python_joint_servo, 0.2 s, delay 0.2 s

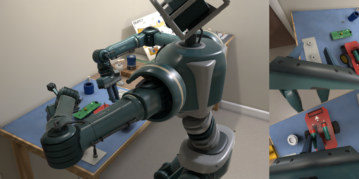R joints 89 19 -95 95 -73 90 -98, 374 -26 107, -32 0 -95, 11 99 -4, 17. L joints 77 79 -87 131 -123 49 38, 452 249 134, 61 -27 -75, -42 -91 -1, 70. Torso joints 366. Base. Camera -287 881 745, 46 -75 -47, -85 -52 0
right.servo_j([1.550, 0.330, -1.656, 1.656, -1.281, 1.564, -1.710])
right.gripper.move(0.017)
left.servo_j([1.350, 1.378, -1.526, 2.281, -2.143, 0.847, 0.656])
left.gripper.move(0.070)
torso.move(0.366)
base.move(0.000, 0.000, 0.000)

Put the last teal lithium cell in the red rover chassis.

right.servo_j([1.523, 0.299, -1.651, 1.633, -1.284, 1.567, -1.814])
right.gripper.move(0.009)
